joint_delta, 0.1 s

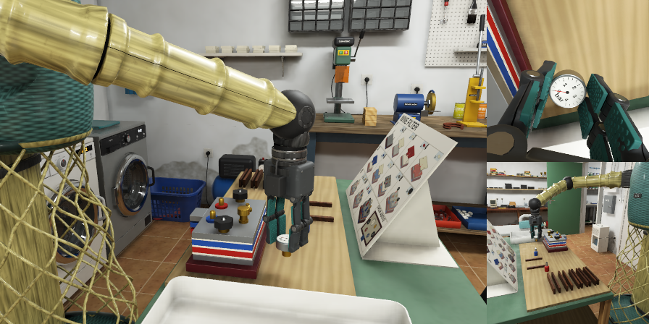R joints 87 51 73 92 87 71 -14, 789 -331 951, 1 -1 -100, 83 -56 1, 39. Torso joints 818. Base. Camera 793 -949 1266, -14 95 -27, 99 14 0

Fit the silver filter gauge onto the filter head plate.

R517506506521508522282461
